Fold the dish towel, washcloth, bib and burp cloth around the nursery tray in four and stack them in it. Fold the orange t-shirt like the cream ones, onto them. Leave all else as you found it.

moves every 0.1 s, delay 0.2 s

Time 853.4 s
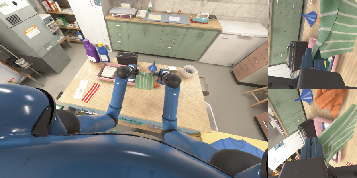C558 R545633362490563577485575436004e554651259 L507633370537564567486575435006e462650279

hold
hold
hold
hold
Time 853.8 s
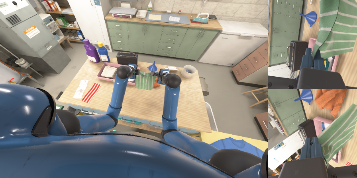C558 R545633362490563577485575436004e554651259 L507633370537564567486575435006e462650279

hold
hold
hold
hold
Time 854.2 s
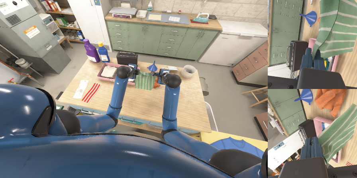C558 R545633362490563577485575436004e554651259 L507633370537564567486575435006e462650279

hold
hold
hold
hold
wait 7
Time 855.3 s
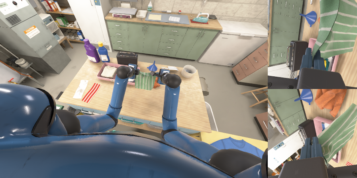C558 R545633362490563577485575436004e554651259 L507633370537564567486575435006e462650279

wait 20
B500501500
B500506500
B499515500
B499524500
B500532500
B500539500
